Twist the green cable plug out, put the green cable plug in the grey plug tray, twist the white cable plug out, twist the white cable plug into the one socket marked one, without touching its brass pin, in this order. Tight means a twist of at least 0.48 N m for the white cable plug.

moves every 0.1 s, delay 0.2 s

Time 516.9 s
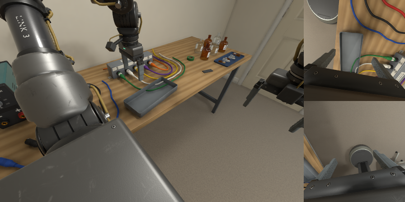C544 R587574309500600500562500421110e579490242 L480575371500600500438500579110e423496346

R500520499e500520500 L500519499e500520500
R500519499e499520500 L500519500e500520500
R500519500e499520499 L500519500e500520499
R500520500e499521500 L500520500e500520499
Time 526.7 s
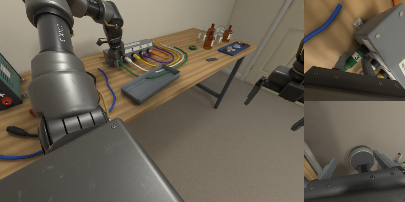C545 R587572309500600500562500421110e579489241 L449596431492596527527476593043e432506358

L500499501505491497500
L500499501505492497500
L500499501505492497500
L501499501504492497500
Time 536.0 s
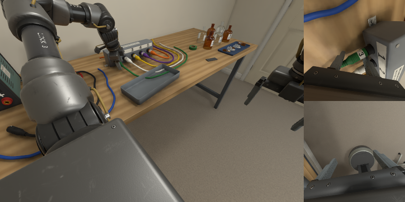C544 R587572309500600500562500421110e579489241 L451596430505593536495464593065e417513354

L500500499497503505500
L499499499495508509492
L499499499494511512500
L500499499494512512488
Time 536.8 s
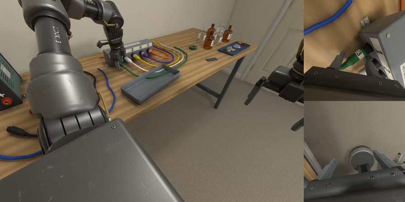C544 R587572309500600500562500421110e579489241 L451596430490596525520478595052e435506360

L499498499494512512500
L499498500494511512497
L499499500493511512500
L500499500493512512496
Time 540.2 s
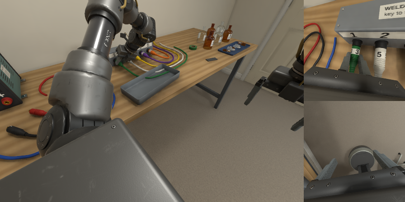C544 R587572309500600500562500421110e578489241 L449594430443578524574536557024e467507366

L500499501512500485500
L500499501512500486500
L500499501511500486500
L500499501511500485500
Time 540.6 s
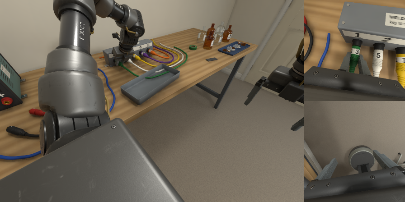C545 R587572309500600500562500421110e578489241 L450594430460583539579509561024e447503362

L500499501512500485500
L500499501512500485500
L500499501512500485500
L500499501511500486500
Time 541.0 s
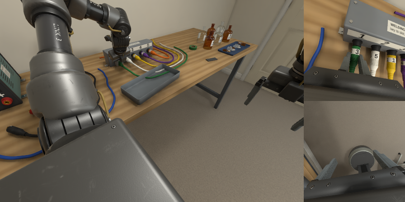C545 R587572309500600500562500421110e578489241 L450594430479582553577481560023e427506356

L500499501511500486500
L500499501512500485500
L500499501512500485500
L500499501511500486500
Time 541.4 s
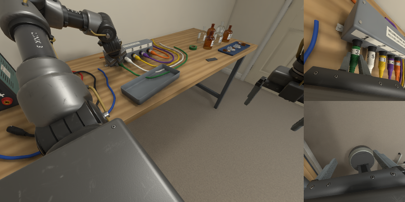C544 R587572309500600500562500421110e578489241 L450594430496575567570455555023e410513350

L501499501511500486500
L501499501511500485500
L501499501512501485500
L500499501512500485500
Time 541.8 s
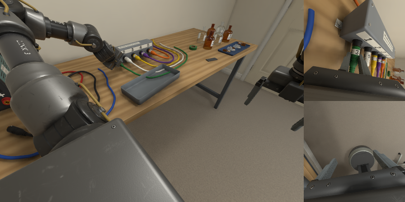C544 R587572309500600500562500421110e579489241 L451594431511562578558432545023e400518343

L500499501511500486500
L501499501511500486500
L501499501511500486500
L501499501509500489500
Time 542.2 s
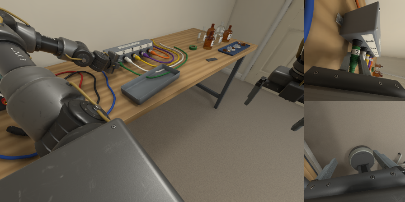C544 R587572309500600500562500421110e579489241 L451594431523543587541415532023e394523339

L502499499
L503499497
L505500494
L507500492
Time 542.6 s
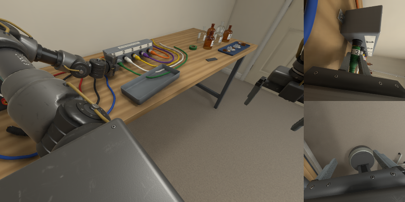C545 R587572309500600500562500421110e579489241 L451593430526534590533409525024e393527339

L510500488499501500500
L511499486
hold
L502500498499501500500
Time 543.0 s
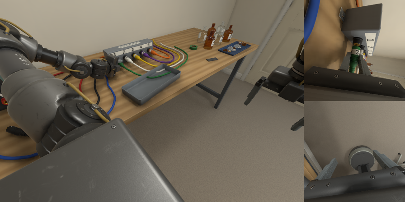C545 R587572309500600500562500421110e579489241 L454593427526534590533409525024e393527339

hold
L501500500
hold
hold
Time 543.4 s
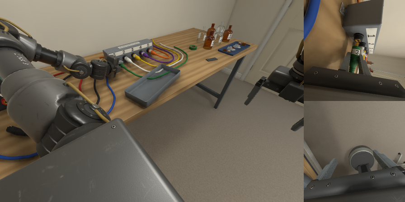C545 R587572309500600500562500421110e579489241 L454594427527535590534409526024e393527338

hold
hold
L497499496493495505500
L494497493487490511500
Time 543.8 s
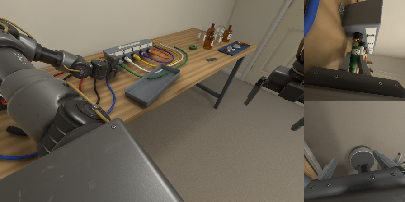C545 R587572309500600500562500421110e579489241 L454593427527535590534409526024e393527338

L493494491485488514500
L492493491485488514500
L491493491484487514500
L490493490484486514500e539477523
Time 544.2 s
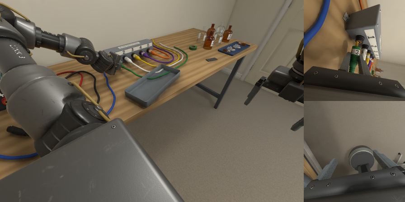C544 R587572309500600500562500421110e578489241 L451592424506556583544424548024e399517341

L490493490485486514500e543476522
L491493489485487513500
L494494484487484508500e544474514
L496496479489481503500e547470508
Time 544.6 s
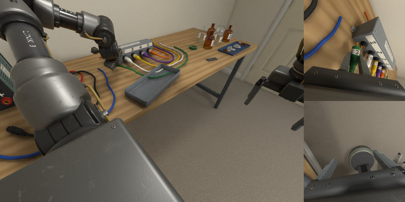C545 R587572309500600500562500421110e578489241 L447589420479571567545447571024e416507350

L498497477490480501500e543474505
L499497477490480501500e536482503
L499497477491479500500e535483501
L499497477491479500500e533484500
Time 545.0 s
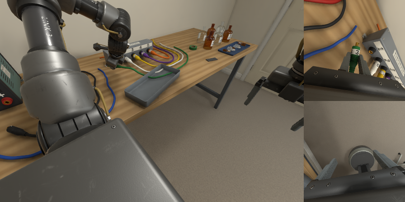C544 R587572309500600500562500421110e578489241 L446588410460579547525460588024e433497353

L500497476491480500500e527490501
L501497476491480500500
L503497477491480498500
L507497479491480496500
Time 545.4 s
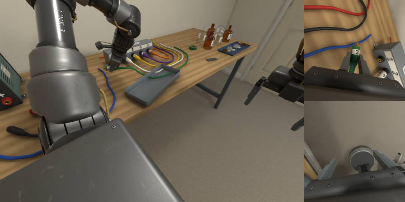C544 R587572309500600500562500421110e578489241 L445587400449583523497472596024e445492353

L509498480492480495500e513496500
L510498480492480495500e513495499
L511497479492480495500e506499500
L511497480492480494500e500502501
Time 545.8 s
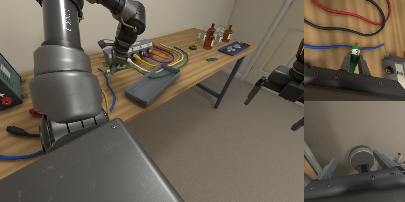C545 R587572309500600500562500421110e578489241 L448587392451587497468485593023e450491353

L510497481492480494500e503499500
L510497481493480495500e502498499
L514498481494480493500e492502501
L518499482494478491500e481507502
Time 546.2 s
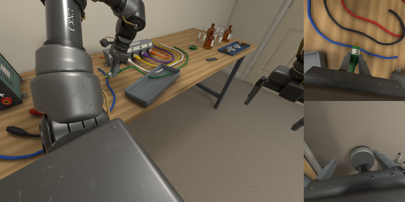C545 R587572309500600500562500421110e579489241 L453586383462589475441498581024e451491353

L519500484494478490500e479506500
L519500485494477489500e475507498
L519499485495478490500e466511498
L518499486495479490500e461517499
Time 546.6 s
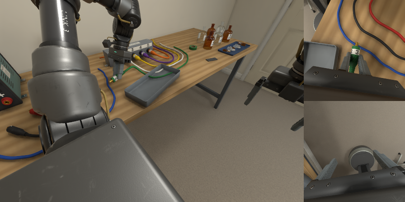C545 R587572309500600500562500421110e579489241 L461586376485590458420514558024e443494353

L511499491497487494500
L504500497
L502499500500499500500
hold
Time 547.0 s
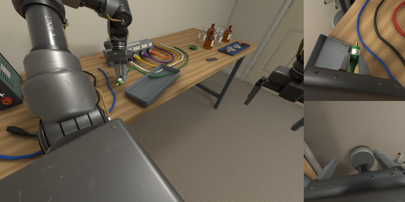C545 R587572309500600500562500421110e579489241 L466585372502588453411524540024e433498353

hold
L512502494502492496500
L526504488503483493500
L532504486503480492500
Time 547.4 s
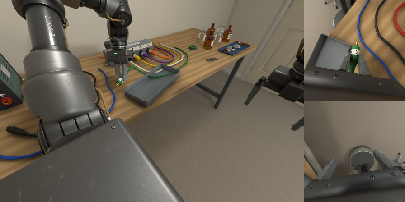C545 R587572309500600500562500421110e578489241 L467586371506589454410525536024e428500353

L532505487504481491500
L529510491506488491500
L525516494509494492500
L519520495509497495500
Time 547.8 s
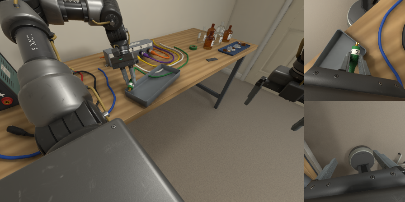C544 R587572309500600500562500421110e579489241 L481589366527589464407534515024e411517352

L514520495507499498500
L508513496504500499500
hold
hold
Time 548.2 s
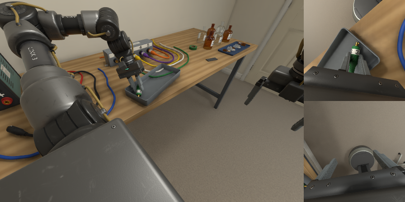C545 R587572309500600500562500421110e578489241 L487596364533591474408537515024e408526354

L500499500
L500500500500501501520
hold
hold
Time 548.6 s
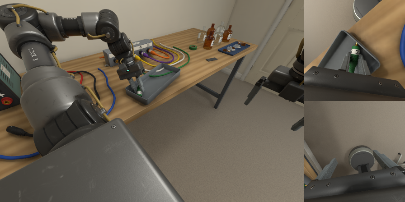C544 R587572309500600500562500421110e579489241 L487596364532591474408537516024e408526354

hold
hold
hold
L500497500
L497484502
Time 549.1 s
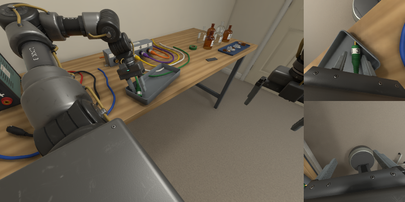C544 R587572309500600500562500421110e578489241 L487596364532591474408537516044e408526354

L494471507501501500506e500475489
L492467519506510503500
L492470532510520506512
L494479543511525508500
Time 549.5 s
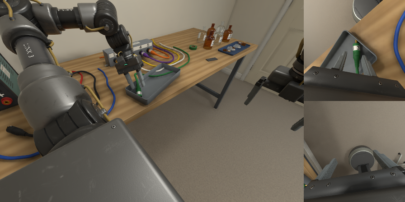C544 R587572309500600500562500421110e579489241 L484587368529593476409535523050e411516351

L493488550510527509506
L491493553509527509500
L490496553508527509506
L489498552507527510500
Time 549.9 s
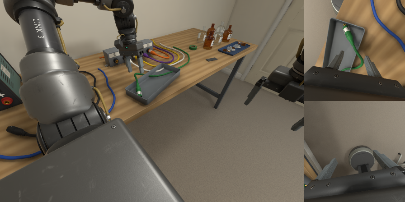C545 R587572309500600500562500421110e578489241 L481580388509598482422518560062e433497352

L488500553507527510504
L487502554506527511500
L486504554504527512500e555520518
L485507553502526512500
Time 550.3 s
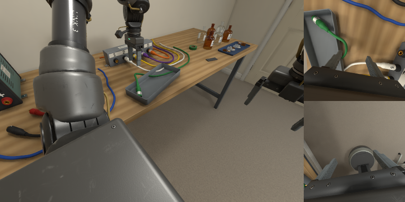C544 R587572309500600500562500421110e578489241 L476580411490599491450503587072e460494357

L482511551501526512500
L479515547500526514500
L478518540499524513500
L484513524500515508500
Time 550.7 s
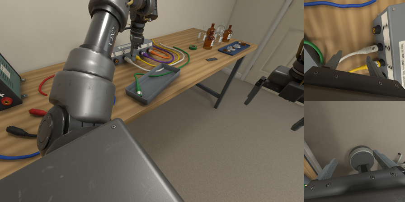C545 R587572309500600500562500421110e578489241 L470584432470595499488497599072e481509365

L492505509
L496499501
hold
L498501500
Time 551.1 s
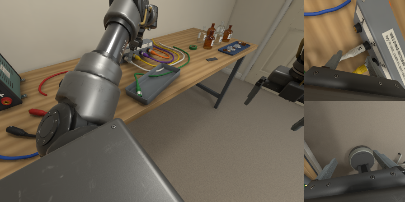C545 R587572309500600500562500421110e579489241 L466588438463593503501497600072e485515367

L495510501
L491518501500499501497
L491519501
L494514501
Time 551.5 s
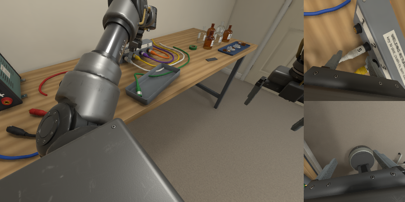C544 R587572309500600500562500421110e578489241 L464592439463593503501497600072e483516369

L497507500
hold
hold
L500499500500500500460
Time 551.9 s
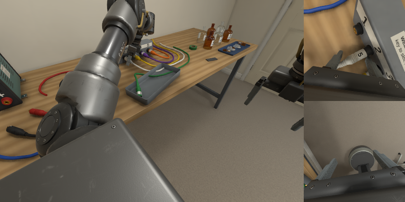C545 R587572309500600500562500421110e578489241 L463596439462593503501497600069e482518370

L500499500500500500460
L499499499501499500460
L499499499501498500460
L499499499501497500460
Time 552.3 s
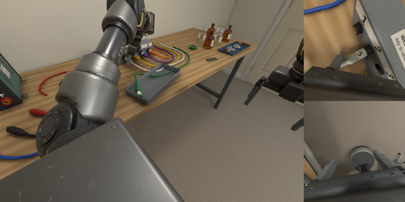C545 R587572309500600500562500421110e578489241 L463596439463593504503497600058e481518369

L499499500501497501460
hold
hold
hold
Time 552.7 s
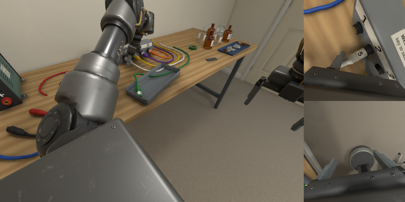C545 R587572309500600500562500421110e578489241 L463596439463593504503497600057e481517369

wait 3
L498499499
L498498499501494501500
L497498499502492502500
L497497499503491502500
L497497499505490502500
L497496499506490502500
L497496500507490502500
L497495500508490502500
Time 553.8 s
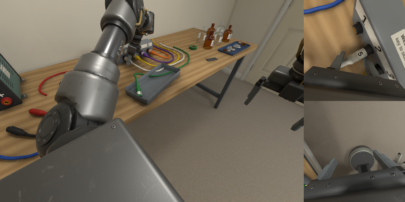C545 R587572309500600500562500421110e578489241 L463596439464593504503496600056e480516369

L497495500509490502500
L497495500510490502500
L497495500510490502500
L497494500509490502500
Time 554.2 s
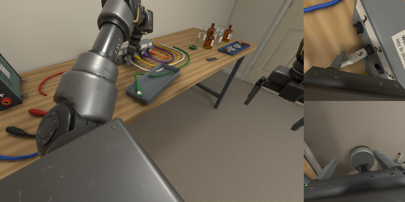C545 R587572309500600500562500421110e578489241 L463596438466594506503495600057e478514368

L497495500509490501500
L497495500509490501500
L497495500508489501500
hold
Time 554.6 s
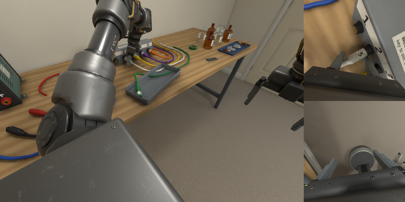C545 R587572309500600500562500421110e578489241 L463596439469594510503490600057e474512367

L497495500506490502500
hold
hold
L497497500503495502510
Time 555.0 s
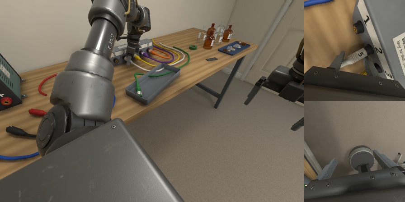C545 R587572309500600500562500421110e578489241 L463596439470595511502489599057e473511367

L498498500501499501500
L499499500501499501500
L500500501501498501500
R500500500 L499500500498497503500
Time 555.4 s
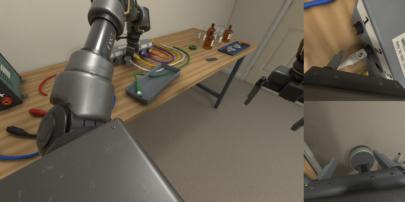C544 R587572309500600500562500421110e578489241 L463596439470595511504489599067e473512368

L499500499495497506500
L498501499493498508500
L498501498493498508500
L499501499
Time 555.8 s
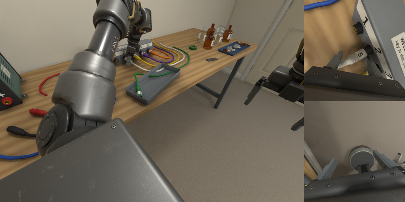C544 R587572309500600500562500421110e578489241 L463596439465593506502494600067e480517369

hold
hold
L500499499500500500460
L500499499500500500460
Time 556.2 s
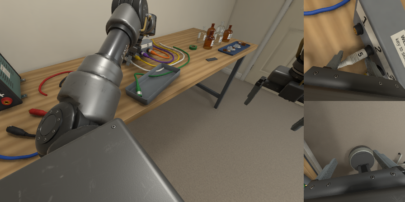C545 R587572309500600500562500421110e578489241 L463596439460591501501499600067e484521370

L500499499500500500460
L499499499500499501460
L499499499500498501460
L499499499500497500490
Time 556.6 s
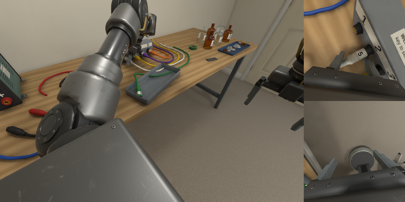C545 R587572309500600500562500421110e578489241 L463596439460592502503499600058e484520370

L499499499501497500490
R500500499 L499499499501497501490
hold
hold
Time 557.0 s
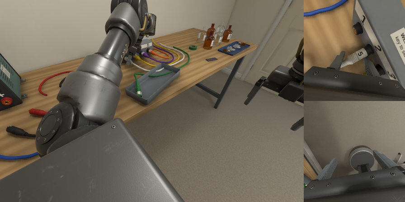C545 R587572309500600500562500421110e578489241 L463596439460592502504500600057e484520370

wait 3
L498499499501494501500
L498498498502492502500
L498498499503491502500
L497497499505490502500
L497496499506490502500
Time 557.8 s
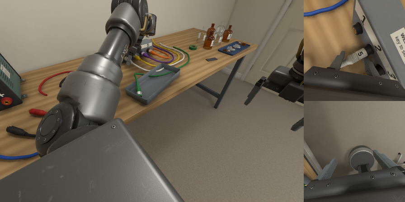C545 R587572309500600500562500421110e578489241 L463596439460591502503500600056e484520370

L497496499507490503500
R500499499 L498496499508490503500
L498495499509490503500
L498495500509490502500
